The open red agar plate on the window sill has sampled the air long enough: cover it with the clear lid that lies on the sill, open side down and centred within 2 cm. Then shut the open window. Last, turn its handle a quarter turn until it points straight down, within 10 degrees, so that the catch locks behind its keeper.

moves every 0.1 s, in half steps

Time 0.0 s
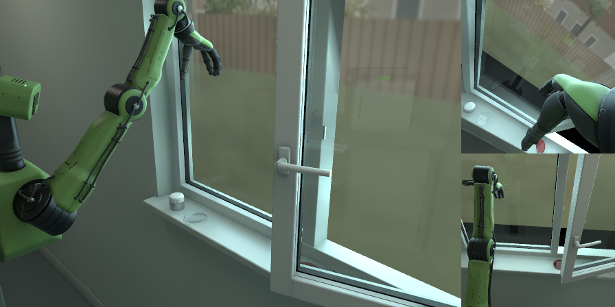C520 R477556569500600500571500570096t515488623i521606624m504606625r487607622e431567522

hold
Rm500498500
Ri498500500m500481499r500489501
Ri496500500m500456485r500458494
Ri495500500m502445462r502437467
Rm502459456r503449447
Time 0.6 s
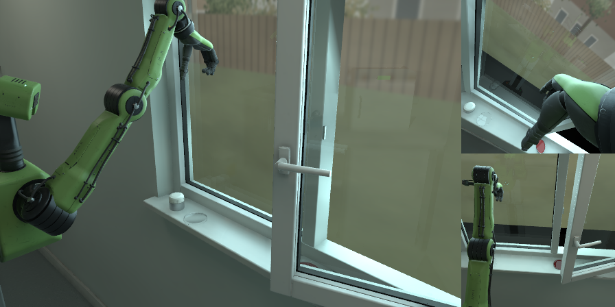C520 R477556569500600500571500570076t515488623i517605624m505553600r488551603e431567522

Ri498500500m502482469r502477457
Rr501496479
Rm500499493r500499493
Rr500500495
R501502507502500499500
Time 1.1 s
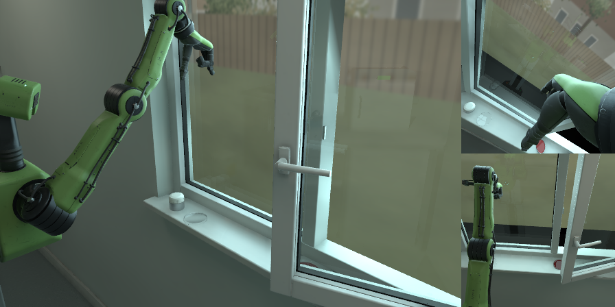C520 R477556570500600500571500570072t515488623i516605624m506544575r490540567e431567522

R502506517503500497500r500501498
R505514536505500493500
R505524554509498489500
R502536567512498487500
R499548569518498487500
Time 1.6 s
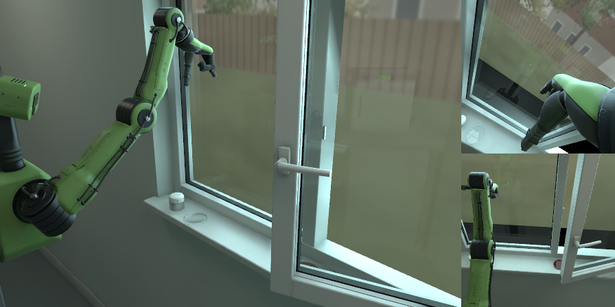C520 R478563583509599509570487570072t515488623i516605624m506543575r490540566e435579532

R493558565521498487500
R485568556522496489500
R478580545522496492500
R475594538520496496500
R475606529517496501500
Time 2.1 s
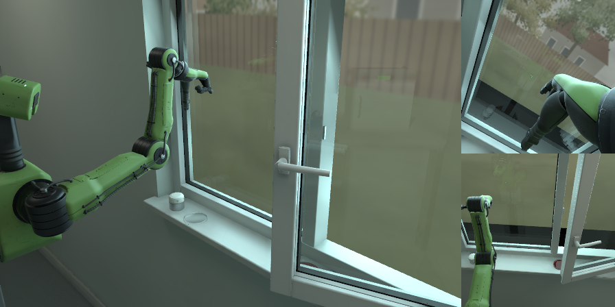C520 R474585596516594529566468568072t515488623i516605624m506543575r490540566e440612547

R479614521514498507500
R482618513508500512500
R485618510505502515500
R488618508502502517500
R491620505499504517500
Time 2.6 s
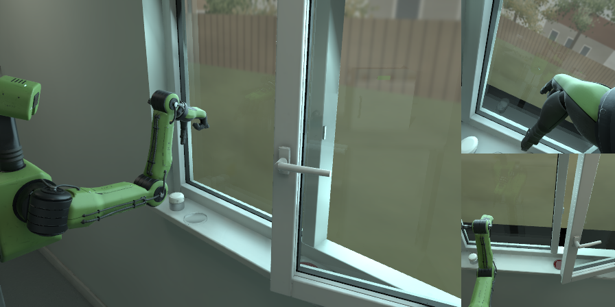C520 R469617600506594534571472565072t515488623i516605624m506543575r490540566e436645549

R493618504497504518500
R493618504496506520500
R493618504497506518500
R493620504497506518500
R494620505497508518500
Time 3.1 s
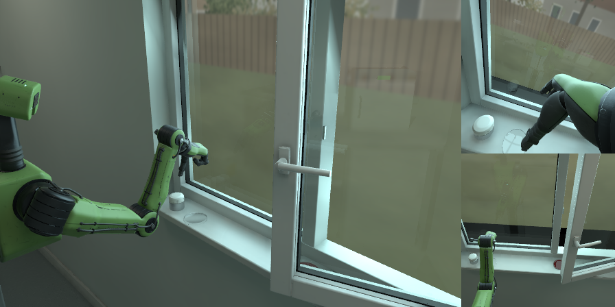C520 R467647601492594532577485562072t515488623i516605624m506543575r490540566e428669544

R492620507497508518500
R495618510499508517500
R496616514500510516500
R498602515502510514500
R499582517502508511500
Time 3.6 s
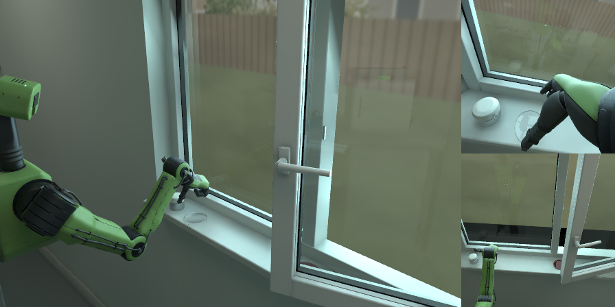C520 R465680604480592534584499554072t515488623i516605624m506543575r490540566e418685536

R500560518504506507500
R501538513504504505500
R501520507
hold
hold
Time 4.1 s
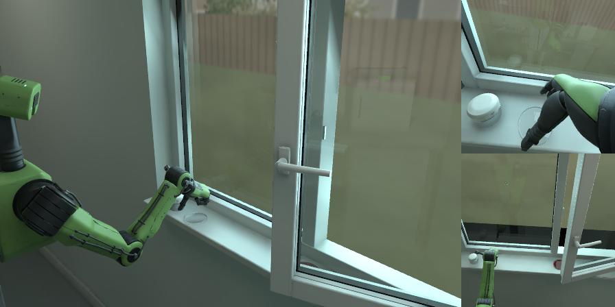C520 R465688607478591536585500552072t515488623i516605624m506543575r490540566e415689534

hold
hold
R500510500500502500500
R502524499
R500538497500502500500
R500544497
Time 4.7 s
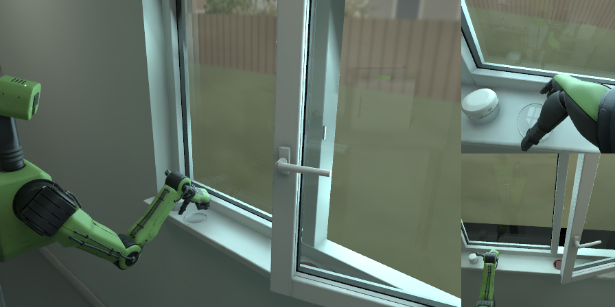C520 R465694607478591536586500551072t515488623i516605624m506543575r490540566e414691532

R500542497
R502532499
R500522500
R500514500
hold
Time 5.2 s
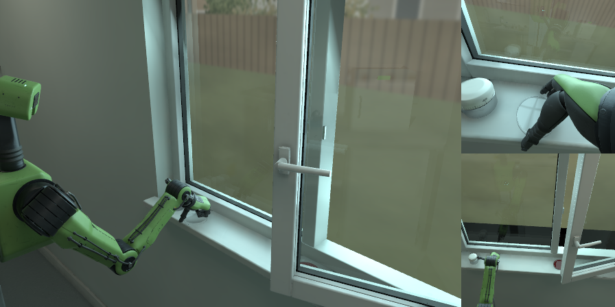C520 R465700606479591536586500551072t515488623i516605624m506543575r490540566e412694529

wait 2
Rt500505501i500496501
hold
Rt500505501i500496501
Rt500507501i500492501
Rt500506500
Rt500503500i500496500
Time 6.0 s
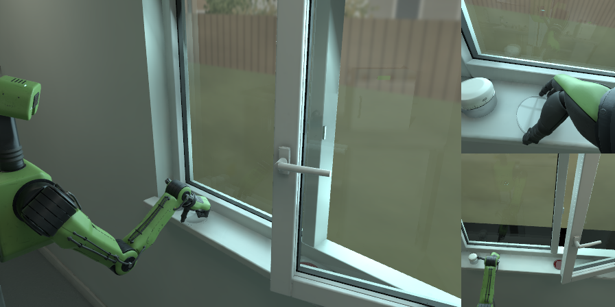C520 R465700606479591536586500551061t515495624i516598625m506543575r490540566e412694529

Rt500505501i500496501m500500499r500500499
Rt500508502i500493502m500500497r500500497
hold
Rt500509501i500490501m500500497r500500497
Rm501500497r500500497
Rt500509501i500491501m501500497
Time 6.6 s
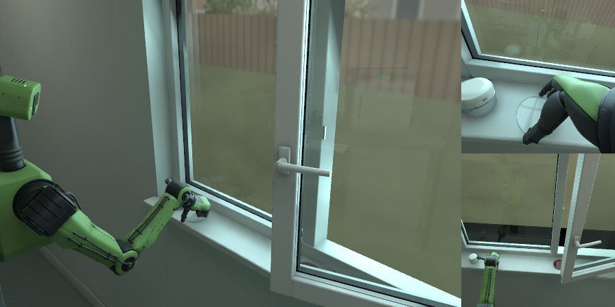C520 R465700606479591536586500551060t515495624i515597625m506544571r490540562e412694529

Rm500500497r500500497
hold
Rm500500497r500501498
hold
hold
R503490497501504502500m500501498r500501499
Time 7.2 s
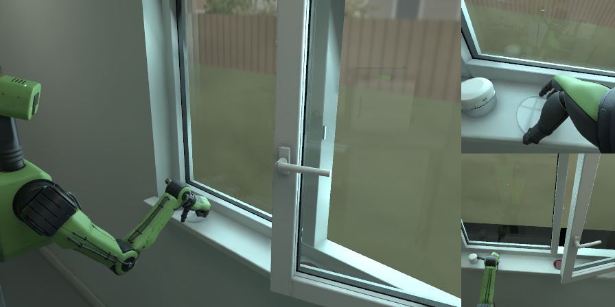C520 R465700606478591536586500551060t515495624i515597625m507544566r490541559e412694529

R511476491503506503500
R527464476501512502500
R544460459500518500500
R561462445500524500500
R574470433500530500500
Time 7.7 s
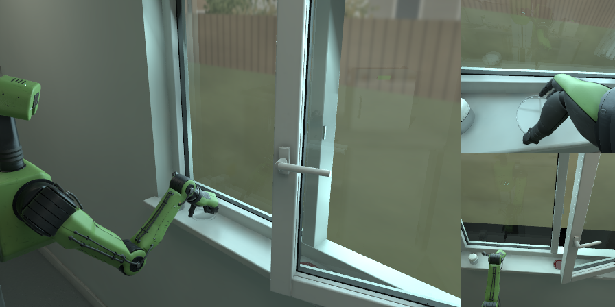C520 R477691596484590540594501535061t515495624i515597625m506545564r490542558e419692526

R580478428497532500500
R579484426497532500500
R579488426499534498500
R580490425499534498500
R580492425499534498500
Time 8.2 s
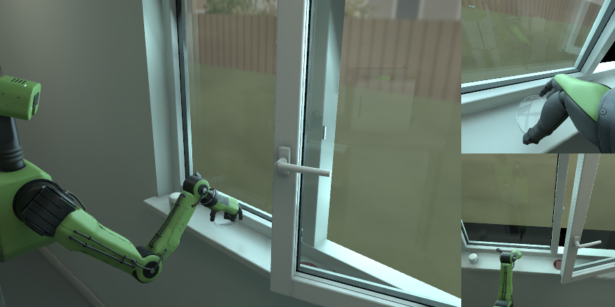C520 R499687577498591542600501505061t515495624i515597625m506545564r490542558e434690514

R580494425499534498500
R582494423499532498500
R580496425499532498500
R579498423498532501500
R579498423497530500500
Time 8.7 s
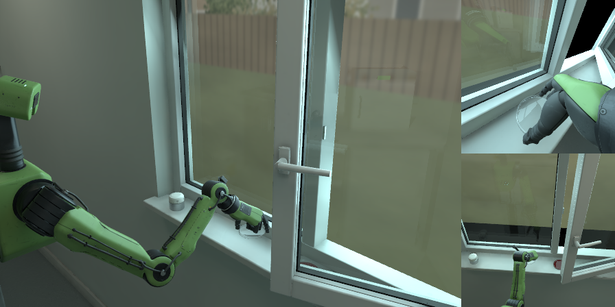C520 R521686556510591540597501474061t515495624i515597625m506545564r490542558e446685502

R578500422497528500500
R578504422497526500500
R578504422497526500500
R578508422497524500500
R576512426499520498500
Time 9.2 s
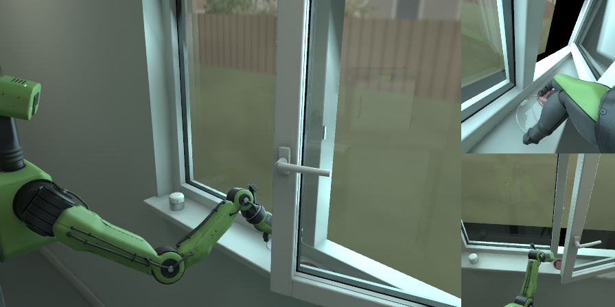C520 R543688536518592535588500452061t515495624i515597625m506545564r490542558e455676493

R573514431499518498500
R565514444502514499500
R551516458503512497500
R535512470503508497500
R521508482502504496500
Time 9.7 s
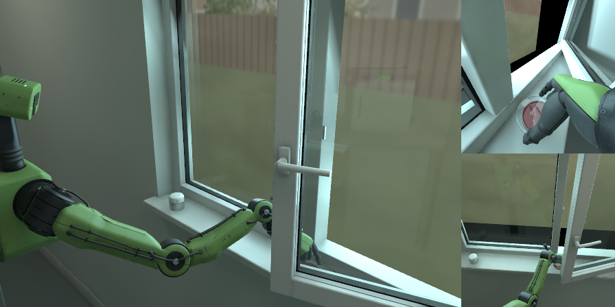C520 R558691524523591534582501443061t515495624i515597625m506545564r490542558e460668491

R508504491
hold
R499498498
hold
R499502498502502499500
R498508491506510495500
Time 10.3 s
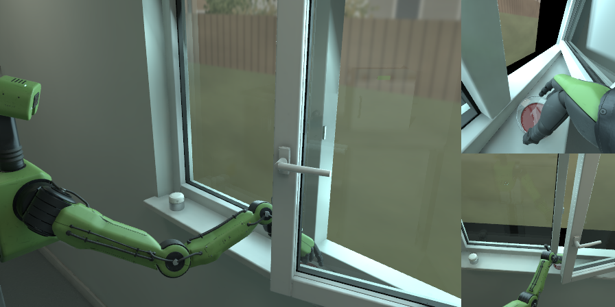C520 R558692523524591534582500443061t515495624i515597625m506545564r490542558e460669490

R496514483512516492500
R495518485512514492500
R496518493509508492500
R500512500
R501506504502500499500
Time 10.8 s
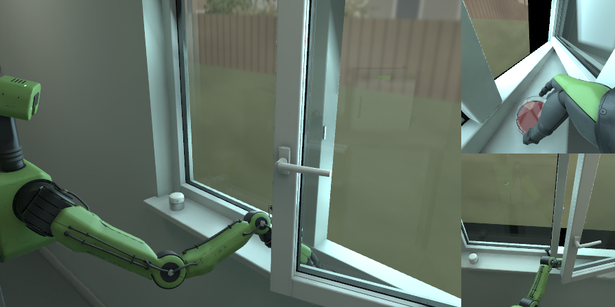C520 R558696520534586539576500435061t515495624i515597625m506545564r490542558e458674485

R505502509500498500500
R506502510500496500500
R505504506495494504500
R503506503491492508500
R503506503490490506500
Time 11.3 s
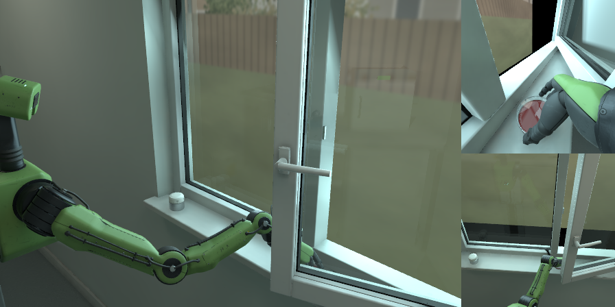C520 R559697522529588538579500438061t515495624i515597625m506545564r490542558e459672488

R500506503490492506500
R500502500494494505500
R500502500495496504500t501510501
hold
hold
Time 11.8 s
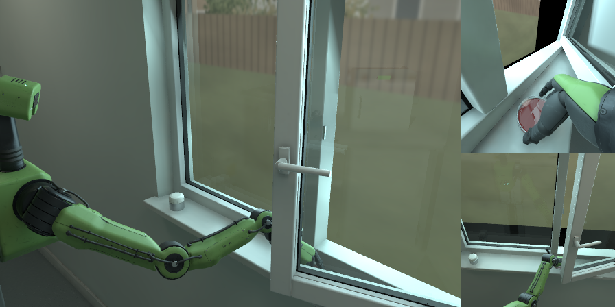C520 R559698522524591534582500443061t515496624i515597625m506545564r490542558e460670490

hold
Rt500505501i499496501
Rt499500500i500499500
Rt500498500i500501500
Rt500497500i501502500
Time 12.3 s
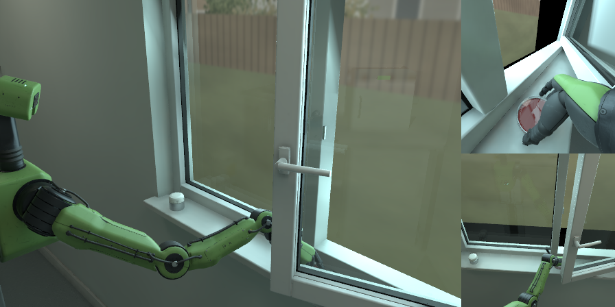C520 R559698522524591534582500443063t515494624i515599625m506545564r490542558e460670490

Rt500497500i500504500
Rt500494499i500507499m500499502r500499502
Rm500499505r500499505
Rm500500506r500499506
Ri500501500m500500506r500499505
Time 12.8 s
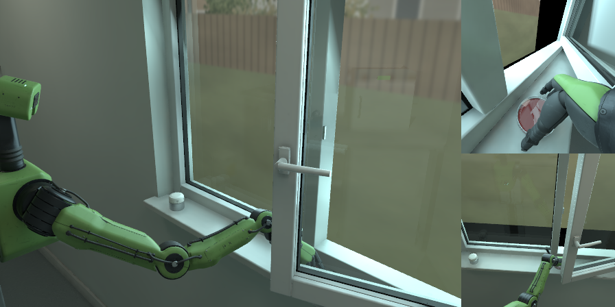C520 R559698522524591534582500443072t515487623i515605624m506544569r490541562e460670490

Rm500500505r500499503
Rr500500502
hold
Rr500500501
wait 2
R500494500
R500482500m500500501e500482500
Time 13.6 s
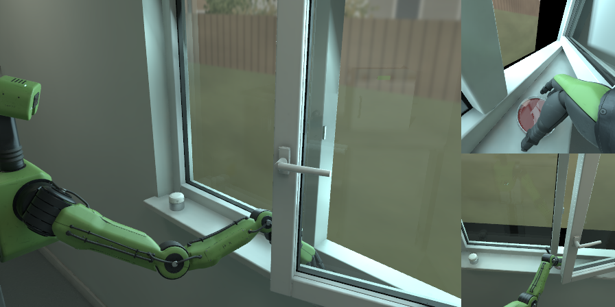C520 R559698522524591534582500443073t515487623i515606624m506544574r490540566e460669490

R500466500e500466500
R500460500e499460498
R497466500e499464498
R498480501e499478498
R500494500
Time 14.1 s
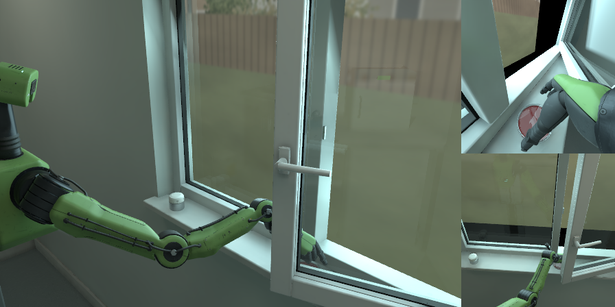C520 R559689522524591534582500443073t515487623i515606624m506544575r490540566e460661490

hold
hold
hold
R497498503
R491494508500498497500
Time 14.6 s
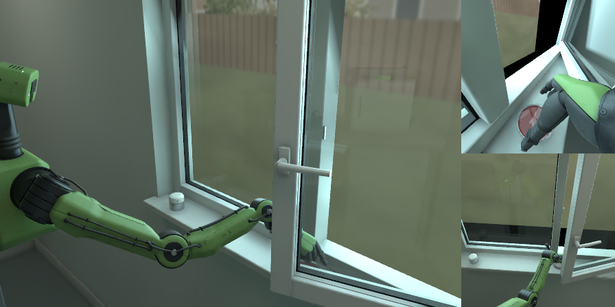C520 R559689522524591534582500443073t515487623i515606624m506544575r490540566e460661490

R482488516499496496500
R467476529498490491500
R452464539498486486500
R439448545500480479500
R433436548502476469500
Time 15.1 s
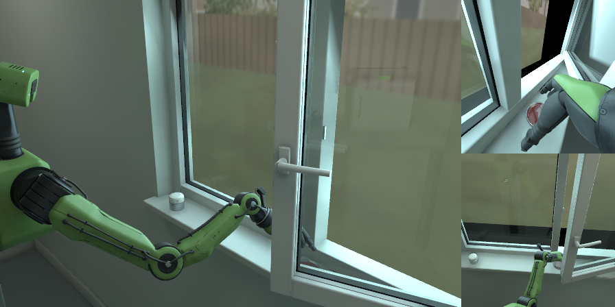C520 R549681530531588536587490452073t515487623i515606624m506544575r490540566e455669486

R439432540504474462500
R448432529506474458500
R456430520507474457500
R461432516507474457500
R465430512507472457500
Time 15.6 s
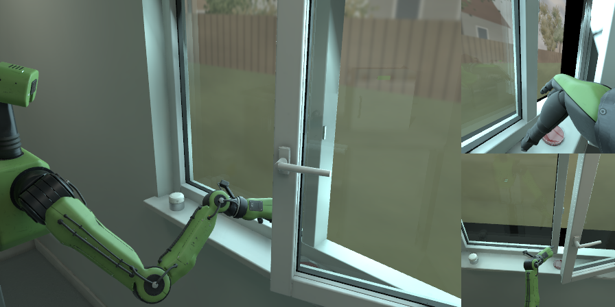C520 R537663537549572549587461470073t515487623i515606624m506544575r490540566e448676471

R468430509506470458500
R470428505506470458500
R472426501504468459500
R472426498503466460500
R472422498500464463500
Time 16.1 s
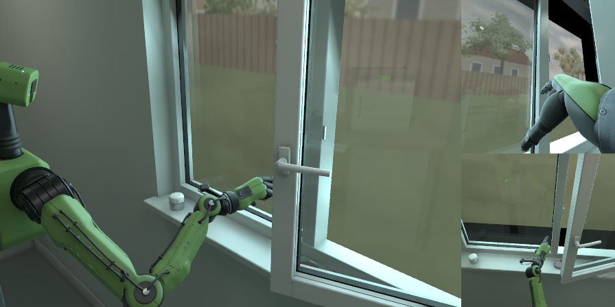C520 R528640539556546569568427493073t515487623i515606624m506544575r490540566e448668451

R470420497497462463500
R470418497494462466500
R472416492494460468500
R470416489491458471500
R469416482486460472500
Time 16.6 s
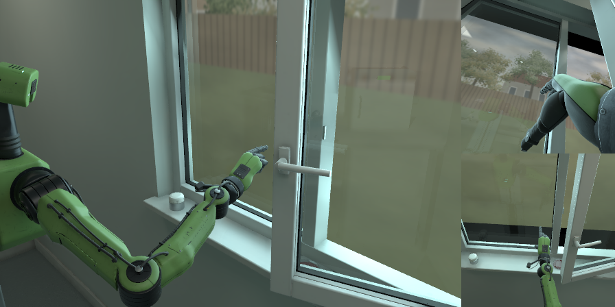C520 R520620538542535583543411516073t515487623i515606624m506544575r490540566e452643434

R466414476485460473500
R464416468486460475500
R463420458485462476500
R467428447483464480500
R469434437484466482500
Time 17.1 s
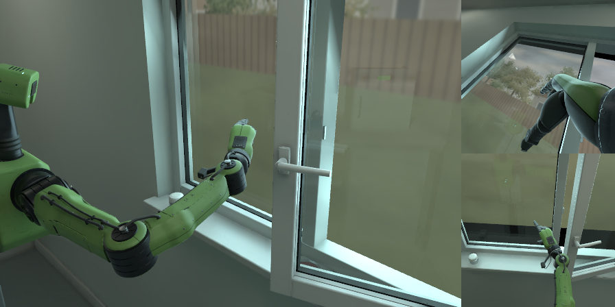C520 R509596527517542589508409541073t515487623i515606624m506544575r490540566e451617427

R474444424487468485500
R480454414488472486500
R490466400491476489500
R499476389496482493500
R511488385502488496500
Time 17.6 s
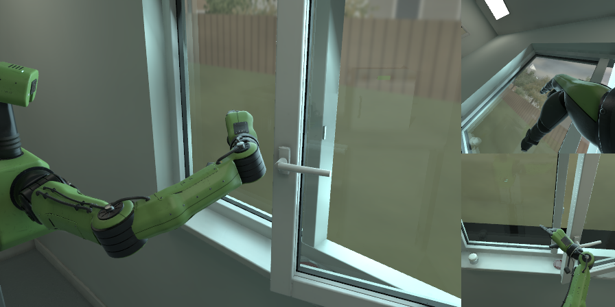C520 R505584502502549587487414549073t515487623i515606624m506544575r490540566e448606425

R522502382506496498500
R539514389510508499500
R554522400513518502500
R567530410517528504500
R578536419518536503500
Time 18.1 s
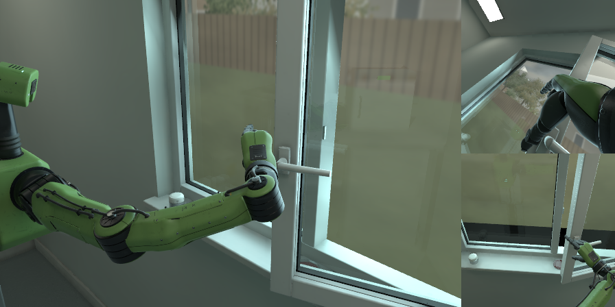C520 R517587473512540591492409541073t515487623i515606624m506544575r490540566e449611425

R584542429520542501500
R584544441517544501500
R574542454514540501500
R559536464510532502500
R541526477507522502500
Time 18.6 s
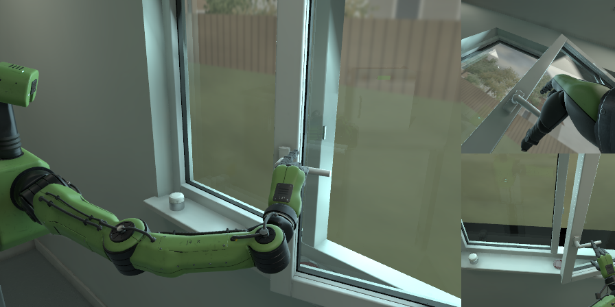C520 R536596458541528587505404529073t515487623i515606624m506544575r490540566e451619427

R525516486504514502500
R513506494503508500500
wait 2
R498500501
Rt500501500
Rt517509502i501507497m499500505r500500501
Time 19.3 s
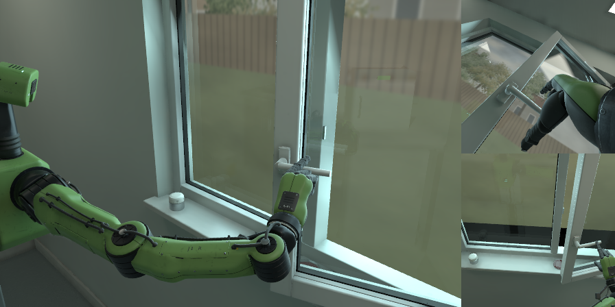C520 R542599455549526583508404525072t515488623i515606624m506544575r490540566e452620428

Rt547539497i504517492m498511531r500499516
Rt559569480i508530481m497554550r497525548
Rt538588460i509527481m498597529r493577547
Rt497582454i507517486m500597494r493598517
Rt479552469i504506494r496576487
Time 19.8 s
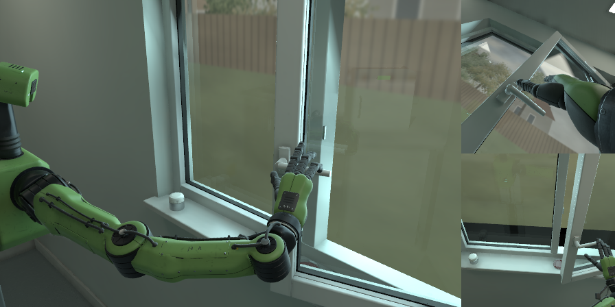C520 R542599455549526583508404525041t578580588i525638603m503633619r484607620e452620428

Rt484520489i502504495m501516488
Rt492504499i500497501m500497503r500512489
Rt500499502i498474510m500477514r500495503
Rt502497502i497452507m500455513r502470513
Rt503496503i497449497m501445502r504447510
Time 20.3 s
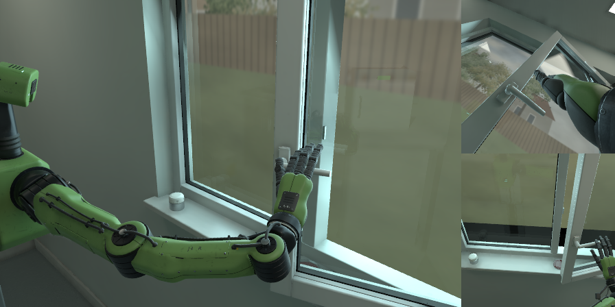C520 R542599455549526583508404525004t561600577i524611615m504626619r483630608e452620428

Rt503496502i499470491m500458492r503450498
Rt503497502r502470493
Rt502498501i500497498m500494496
Rr500496498
Rt507494500i499493504
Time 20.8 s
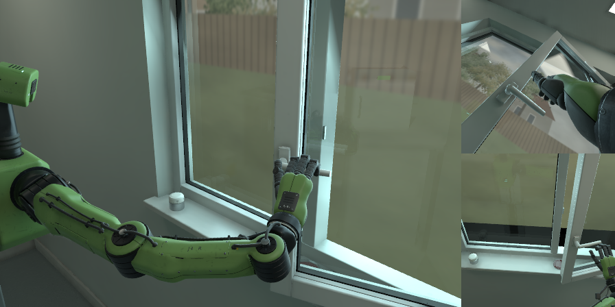C520 R542599455549526583508404525000t564596580i523581605m505584611r487580607e452620428

Rt508495493i498493504
Rt513493493i498493504
Rt532477491i500507503
Rt535469492i502515502
Rt530467491i502515502
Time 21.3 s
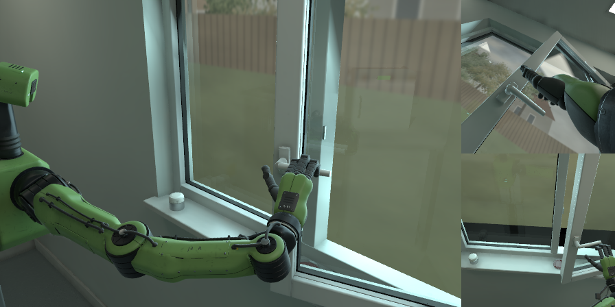C520 R542599455549526583508404525000t589580573i521578611m505584611r487579606e452620428

Rt518472491i501516500
Rt513474490i501516499
Rt510475490i501516498
Rt508474488i501516497
Rt505474488i501513497
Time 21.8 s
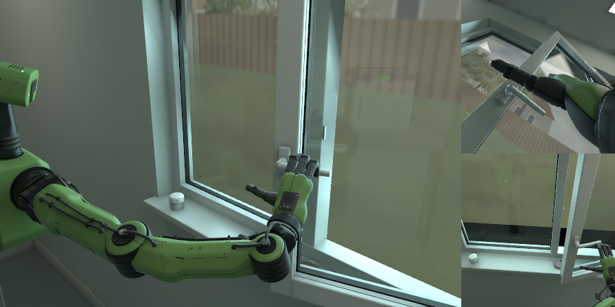C520 R542599455549526583508404525048t619532556i524607610m505584611r487579606e452620428

Ri501510498
Ri501507499
R500500503i500506499
R506500510503502497500i500506499
R514502519506504495500i500506499
